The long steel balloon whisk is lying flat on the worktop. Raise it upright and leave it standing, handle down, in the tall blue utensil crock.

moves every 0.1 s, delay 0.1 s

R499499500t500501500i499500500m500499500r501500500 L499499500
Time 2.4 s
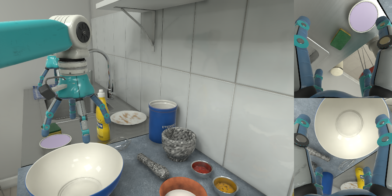C517 R459549360500600499450500587126t500427623i572500623m500572623r428500623e427507296 L409546452500600500549500413126t500573623i573500623m500427623r427500623e356505500

R501502509500497500500t500505500i495500500m500495500r505500500
R503507523500492500500
R505512535500488500500t500504500i496500500m500496500r504500500
R506515543500486500500t500503500i496500500m500496500r504500500
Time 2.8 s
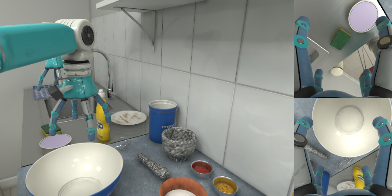C517 R460551366499600499444500583122t500432623i568500624m500568624r432500624e429507300 L409546452500600500549500413126t500573623i573500623m500427623r427500623e356505500

R507516546500485500500t500503500i496500500m500496500r504500500
R507516547501484499500t500503500 L499498499
R507517547501484499500t500501500i499500500m500499500r501500500
R507518547500484500500t500508502i487500502m500487502r513500502
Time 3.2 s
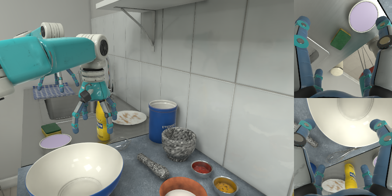C517 R464559386500600500426500567114t500436623i563500624m500563624r437500624e438509316 L409546452500600500549500413126t500573623i573500623m500427623r427500623e356505500

R507520546500485500500t500501500i500500499m500500499r500500499
R506521545501485499500t500507501i489500501m500489501r511500501
R506524543501486499500t500497499i506500499m500506499r494500499
R506527542501486500500i505500499m500505499r495500499
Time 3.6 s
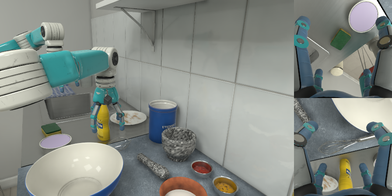C517 R468568405500600499413500549102t500441624i556500624m500556624r444500624e443515335 L409546452500600500549500413126t500573623i573500623m500427623r427500623e356505500

R505529538500488500500
R505530533500490499500
R503528527501491499500
R502524522501493499500
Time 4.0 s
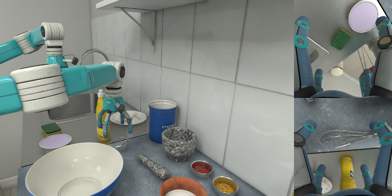C517 R471581421500600499406500533112t500437624i562500623m500562623r438500623e443523353 L409546452500600500549500413126t500573623i573500623m500427623r427500623e356505500

R502514514501496499500
R500505506500498500500
hold
R499498499
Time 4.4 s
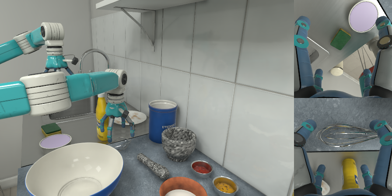C517 R472587426500600499404500528112t500437624i563500623m500563623r437500623e442528361 L409546452500600500549500413126t500573623i573500623m500427623r427500623e356505500

hold
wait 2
R499497499
hold
R499497500
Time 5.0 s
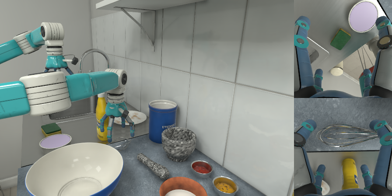C517 R472587426500600500404500528112t500437624i563500623m500563623r437500623e442528361 L409546452500600500549500413126t500573623i573500623m500427623r427500623e356505500

hold
hold
R499513499t500505500i495500500m500495500r505500500
R499526499
R499529498t500502500i499500500m500499500r501500500
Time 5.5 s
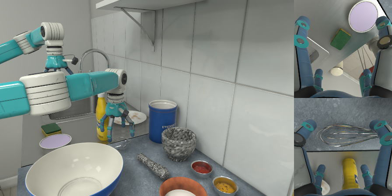C517 R472588426500600500404500528110t500438624i562500623m500562623r438500623e442529361 L409546452500600500549500413126t500573623i573500623m500427623r427500623e356505500

R500521499t500508500i488500501m500488501r512500501
R499511499t500500499i499500500m500499500r501500500
Rt500504501i490500501m500490501r510500501
Rt500498499i504500499m500504499r496500499
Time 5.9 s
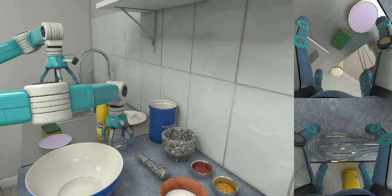C517 R472598426500600500404500528096t500445623i554500624m500554624r446500624e442534361 L409546452500600500549500413126t500573623i573500623m500427623r427500623e356505500

hold
Rt500502499i498500499m500498499r502500499
Rt500506500
Rt500507500
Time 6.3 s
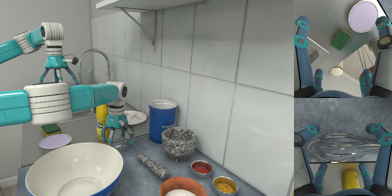C517 R472598426500600500404500528098t500444623i555500623m500555623r445500623e442534361 L409546452500600500549500413126t500573623i573500623m500427623r427500623e356505500

Ri495500500m500495500r505500500
Rt500502500i495500500m500495500r505500500
Ri495500500m500495500r505500500
Rt500502500i495500500m500495500r505500500
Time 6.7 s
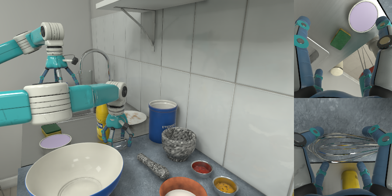C517 R472598426500600500404500528085t500450623i549500623m500549623r451500623e442534361 L409546452500600500549500413126t500573623i573500623m500427623r427500623e356505500

Rt500503500i495500500m500495500r505500500
Rt500504500i495500500m500495500r505500500
Rt500505500i495500500m500495500r505500500
Rt500505500i495500500m500495500r505500500
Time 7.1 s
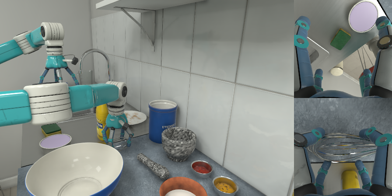C517 R472598426500600500404500528077t500453623i543500623m500543623r457500623e442534361 L409546452500600500549500413126t500573623i573500623m500427623r427500623e356505500

Rt500505500i495500500m500495500r505500500
Rt500505500i495500500m500495500r505500500
Rt500502500i500500501m500495500r500500501
Rt500499500i501500500m500495500
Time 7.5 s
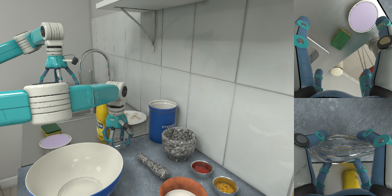C517 R472598426500600500404500528066t500458623i539500623m500538623r461500623e442534361 L409546452500600500549500413126t500573623i573500623m500427623r427500623e356505500

Rm500495500
Rt500501500i498500499m500499500r502500499
Rt500514498i481500496m500483495r519500495
Rt500525493i466500487m500469486r534500486
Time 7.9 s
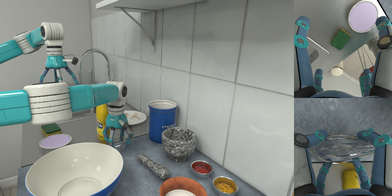C517 R472598426500600500404500528064t500457623i540500623m500535623r460500624e442534361 L409546452500600500549500413126t500573623i573500623m500427623r427500623e356505500

Rt500532489i458500480m500460478r541500480
R499497500
R499487500r539500481
R499475500501500499500t500529489
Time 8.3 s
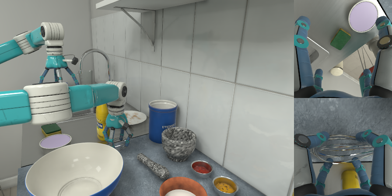C517 R472598426500600500404500528059t500461623i537500623m500533623r464500622e442534361 L409546452500600500549500413126t500573623i573500623m500427623r427500623e356505500

R500463500501501497500
R501455500502501495500
R502451501503502492500
R503451502504502489500
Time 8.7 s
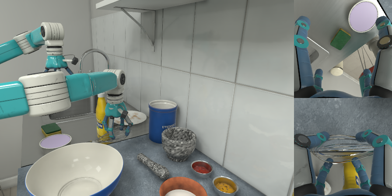C517 R472584426504600501404504529058t500461623i537500623m500533623r464500622e442526359 L409546452500600500549500413126t500573623i573500623m500427623r427500623e356505500

R502456502504502488500e496472491
R502463502504502490500e496477494
R501477501e497488496
Re498495499
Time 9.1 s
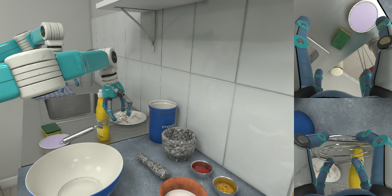C517 R474566427521598507407517532058t500461623i537500623m500533623r464500622e441515355 L409546452500600500549500413126t500573623i573500623m500427623r427500623e356504500

R500498500500500500500
Ri459501479r539501482
R499496499500500499500i459501479m501460478r539501482
R501487501502501495500i459501479m501460478r539501482
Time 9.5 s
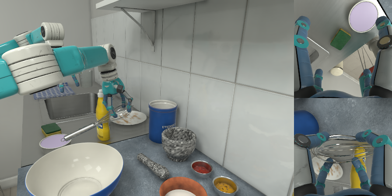C517 R475564428522597507407518532058t500461623i537500623m500533623r464500622e440513355 L409546452500600500549500413126t500573623i573500623m500427623r427500623e356505500

R504477503504502490500i459501479m501460478r539501482
R505468504505503487500i459501479m501460478r539502482
R506464504506503486500i459502479m501460478r539502482
R507463505506503484500i459502479m501460477r539502482
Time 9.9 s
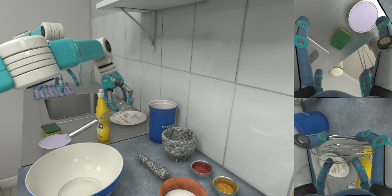C517 R477556429534593511411528536058t500461623i537500623m500533623r464500622e439509353 L409546452500600500549500413126t500573623i573500623m500427623r427500623e356505500

R508462505506503484500i459502479m501460477r539502482
R507462506506503484500i459502479m501460477r539502482
R507462506506504484500i459502479m501460477r539502482
R507462505507504484500i459502479m501460477r539502482
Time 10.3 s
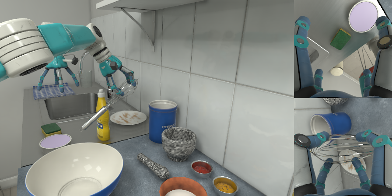C517 R481541431556582516421545543058t500461623i537500623m500533623r464500622e436502352 L409546452500600500549500413126t500573623i573500623m500427623r427500623e356505500

R507462505507503484500i459502479m501460477r538502482
R508463505506503484500i459502479m501460477r538502482
R508463506506503484500i459502479m501460477r538502482
R509464507506503484500i459502479m501460477r538503482
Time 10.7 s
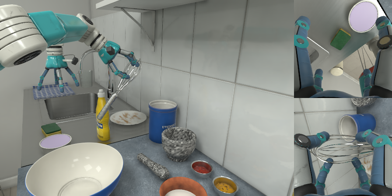C517 R485525434574564520436558551058t500461623i537500623m500533623r464500622e433496352 L409546452500600500549500413126t500573623i573500623m500427623r427500623e356505500

R511466508506504484500i459502479m501460477r538503482
R515469510507504484500i459503479m501460477r538503482
R519472514507503483500i459503479m501460477r538503482
R526478517506503484500i459503479m501460477r538503482
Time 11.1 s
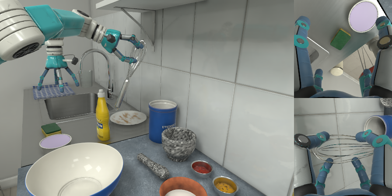C517 R491510438588543520454566559058t500461623i537500623m500533623r464500622e431494356 L409546452500600500549500413126t500573623i573500623m500427623r427500623e356505500

R531485521506503485500i459503479m501460477r538503482
R535493523505503486500i459503479m501460477r538503482
R534498523504502488500i459503479m501460477r538503482
R530500520504502491500i459503479m501460477r538503482
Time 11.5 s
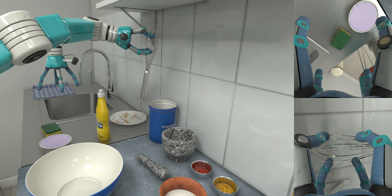C517 R505503446596520519472570566058t500461623i537500623m500533623r464500622e430499368 L409546452500600500549500413126t500573623i573500623m500427623r427500623e356505500

R523500516503501493500i459503479m501460477r538503482
R512499508i459503479m502460477r538503483
R503499502501500498500i459503479m502460477r538503483
Ri459503479m502460477r538503483
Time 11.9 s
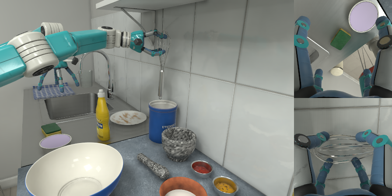C517 R515504453598510518481570569058t500461622i537500623m500533623r464500622e426509382 L409546452500600500549500413126t500573623i573500623m500427623r427500623e356505500

R499499499i459503479m502460477r538504483
Ri459503479m502460477r538504483
Ri459503479m502460477r538504483
Ri459503479m502460477r538504483
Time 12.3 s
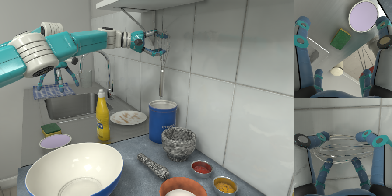C517 R515504453598509518481570569058t500461622i537500623m500533623r464500622e426509382 L409546452500600500549500413126t500573623i573500623m500427623r427500623e356505500

Ri459504479m502460477r538504483
Ri459504479m502460477r538504483
Ri459504479m502460477r538504483
Ri459504478m502460476r538504483
Ri459504478m502460476r538504483
R501506497i459504478m502460476r538504483
R504520495501500501500i459504478m502460476r538504483
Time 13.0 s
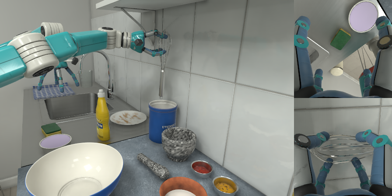C517 R515504453598509518481569569058t500461623i537500623m500533623r464500622e426509382 L409546452500600500549500413126t500573623i573500623m500427623r427500623e356505500

R509534494502500502500i459504478m502460476r538504483
R511542493502500503500i459504478m502459476r538504483
R512545493502500503500t500528489i458504478m502459476r538504483
R512546492502500503500i458504478m502459476r538504483e509518495
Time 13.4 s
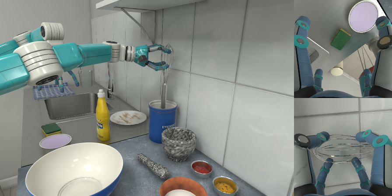C517 R520520450598512518479567571058t500461622i537500623m500533623r464500622e431514378 L409546452500600500549500413126t500573623i573500623m500427623r427500623e356505500

R511544492502500503500i458504478m502459476r538504483
R510540493503500503500i458504478m502459476r538504483
R508534494i458504478m502459476r538504484
R506526495501500502500i458504478m502459476r538505484
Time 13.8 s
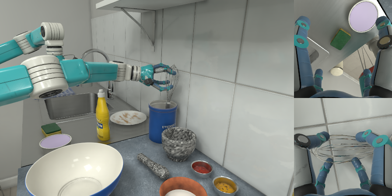C517 R525539447597515518476563574058t500461622i537500623m500533623r464500622e434522376 L409546452500600500549500413126t500573623i573500623m500427623r427500623e356505500

R504518496i458504478m502459476r538505484
R503512497501500501500t500528490i458504478m502459476r538505483
R502508498i458504478m502459476r538505483
R500503499i458504478m502459476r538505483
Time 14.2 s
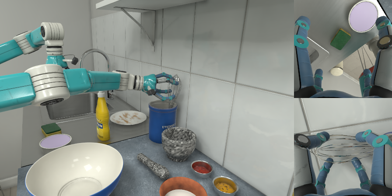C517 R527547446597517519475562574058t500461622i537500623m500533623r464500623e435527376 L409546452500600500549500413126t500573623i573500623m500427623r427500623e356505500

Ri458504478m502459476r538505483
Ri458504478m502460477r538505483
Ri458505478m502460476r538505483
Rt500515496i476503492m501477491r521503494
Rt500499500i499500500m500499500r501500500
Rt500499500i501500500m500502500r499500500
Rt500498500i503500500m500503500r498500500
Rt500497500i503500500m500504500r497500500
Rt500493500i508500500m500512500r491500500
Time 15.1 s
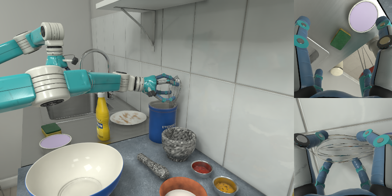C517 R527548446597517519475562574063t500459623i539500623m500535623r461500623e435528376 L409546452500600500549500413126t500573623i573500623m500427623r427500623e356505500

Rt500484500i516500500m500519500r482500499
Rt500479500i521500500m500524500r478500499
Rt500486501r483500500
Rt500494500r491500500
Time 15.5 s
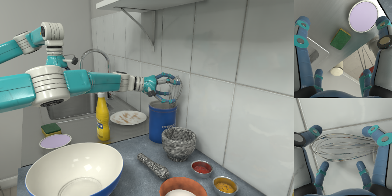C517 R527548446597517519475562574096t500443623i553500624m500552624r446500623e435528376 L409546452500600500549500413126t500573623i573500623m500427623r427500623e356505500

hold
hold
Ri501500500
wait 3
R493496498
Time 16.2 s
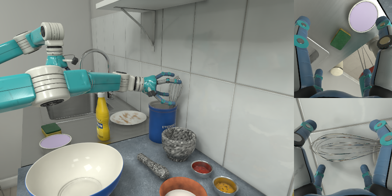C517 R527547446597517519475562574111t500437623i563500623m500562623r437500623e435528376 L409546452500600500549500413126t500573623i573500623m500427623r427500623e356505500

R481493496
R470488493
R461486490
R458485490e503473478
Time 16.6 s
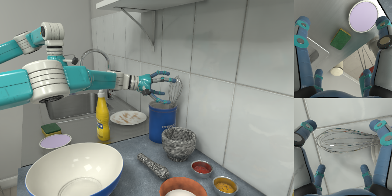C517 R520546445597517519475562574111t500437623i563500623m500562623r437500623e437523370 L409546452500600500549500413126t500573623i573500623m500427623r427500623e356505500

R458486490
R461487491500500500500
R466489492
R477492495
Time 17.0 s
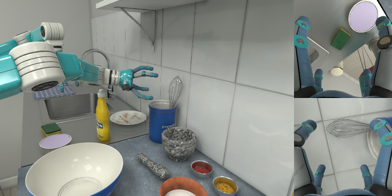C517 R502540441597517519475562574111t500437623i563500623m500562623r437500623e438513362 L409546452500600500549500413126t500573623i573500623m500427623r427500623e356505500

R489496498
hold
hold
hold
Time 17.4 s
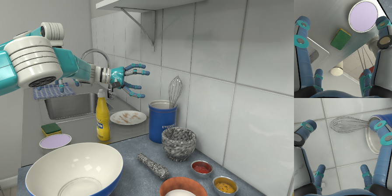C517 R497539440597517519475562574111t500437623i563500623m500562623r437500623e438511360 L409546452500600500549500413126t500573623i573500623m500427623r427500623e356505500

R499498499
hold
hold
hold
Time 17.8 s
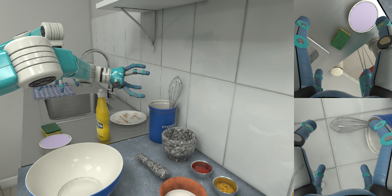C517 R497539440597517519475562574111t500437623i563500623m500562623r437500623e438511360 L409546452500600500549500413126t500573623i573500623m500427623r427500623e356505500

hold
hold
